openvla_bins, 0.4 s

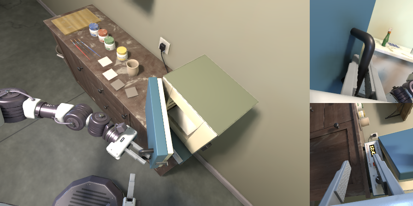R -97 323 706, 7 -83 55, 11 -55 -83, 50. L -22 199 543, 82 53 -21, -56 68 -48, 14. Camera 798, 11 -50 -86

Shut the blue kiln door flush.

128 128 128 128 128 128 121 196 131 135 129 121 114 1
